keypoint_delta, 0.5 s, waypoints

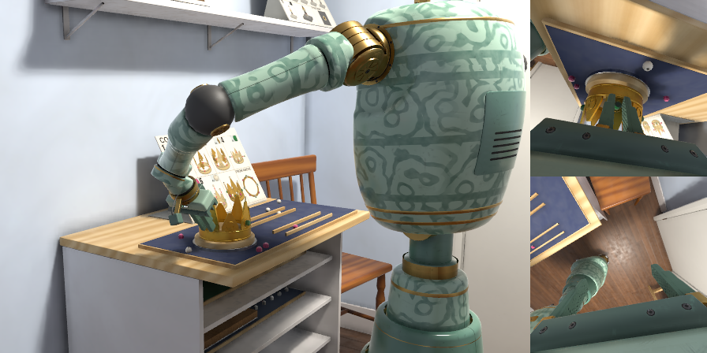R 485 67 1835, 0 100 0, 74 0 67, 110. L -146 359 1383, 32 77 56, -87 0 49, 14. Base. Camera 438, 0 17 99, 100 0 0

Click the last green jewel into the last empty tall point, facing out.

R500500500 L511492519503515477480514490 B500500500
